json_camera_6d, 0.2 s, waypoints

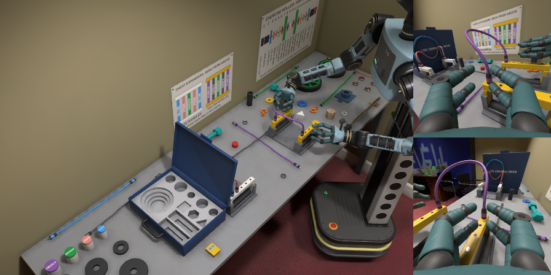R 374 -156 2062, -42 68 -60, -91 -30 30, 15, tips 18 -16 131, 19 15 130, -19 14 130, -19 -15 130. L 505 -26 1929, -98 -15 14, 20 -55 81, 24, tips 19 20 131, 19 -20 131, -19 -20 131, -19 20 131. Base. Camera 1447, 0 -73 -68
{"right": {"position": [0.374, -0.156, 2.062], "rotation": [-0.023, -0.670, -0.742, -0.907, -0.299, 0.298], "gripper": 0.015, "thumb": [0.018, -0.016, 0.131], "index": [0.019, 0.015, 0.130], "middle": [-0.019, 0.014, 0.130], "ring": [-0.019, -0.015, 0.130]}, "left": {"position": [0.505, -0.026, 1.929], "rotation": [0.042, -0.825, -0.564, 0.199, -0.547, 0.814], "gripper": 0.024, "thumb": [0.019, 0.020, 0.131], "index": [0.019, -0.020, 0.131], "middle": [-0.019, -0.020, 0.131], "ring": [-0.019, 0.020, 0.131]}, "base": [0.000, 0.000, 0.000]}

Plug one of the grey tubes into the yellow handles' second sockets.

{"right": {"position": [0.378, -0.159, 2.060], "rotation": [-0.039, -0.636, -0.771, -0.918, -0.282, 0.279], "gripper": 0.019, "thumb": [0.018, -0.018, 0.131], "index": [0.019, 0.018, 0.131], "middle": [-0.019, 0.017, 0.131], "ring": [-0.019, -0.018, 0.131]}, "left": {"position": [0.487, -0.012, 1.910], "rotation": [0.048, -0.893, -0.448, 0.310, -0.413, 0.856], "gripper": 0.025, "thumb": [0.019, 0.020, 0.131], "index": [0.019, -0.020, 0.131], "middle": [-0.019, -0.021, 0.131], "ring": [-0.019, 0.020, 0.132]}, "base": [0.000, 0.000, 0.000]}
